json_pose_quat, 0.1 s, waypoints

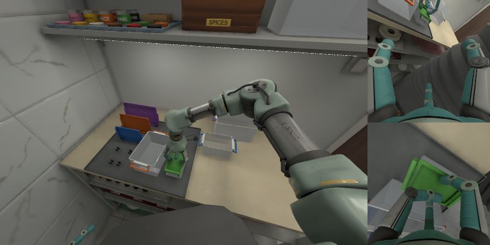R 488 -45 69, 0 0 -100, -91 42 0, 41, tips 0 21 119, 27 18 145, -27 18 145. L 182 219 112, 52 -79 -32, -9 -43 90, 142, tips 0 82 147, 71 -41 147, -71 -41 147. Base. Camera 106 -12 639, 73 -12 -67, -17 -99 0
{"right": {"position": [0.488, -0.045, 0.069], "rotation": [0.002, -0.540, 0.842, 0.000], "gripper": 0.041, "thumb": [0.000, 0.021, 0.119], "index": [0.027, 0.018, 0.145], "middle": [-0.027, 0.018, 0.145]}, "left": {"position": [0.182, 0.219, 0.112], "rotation": [0.524, 0.806, 0.107, 0.253], "gripper": 0.142, "thumb": [0.000, 0.082, 0.147], "index": [0.071, -0.041, 0.147], "middle": [-0.071, -0.041, 0.147]}, "base": [0.000, 0.000, 0.000]}

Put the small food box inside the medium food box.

{"right": {"position": [0.488, -0.045, 0.068], "rotation": [0.004, -0.541, 0.841, -0.005], "gripper": 0.073, "index": [0.052, 0.021, 0.147], "middle": [-0.052, 0.022, 0.147]}, "left": {"rotation": [0.525, 0.806, 0.106, 0.253]}}
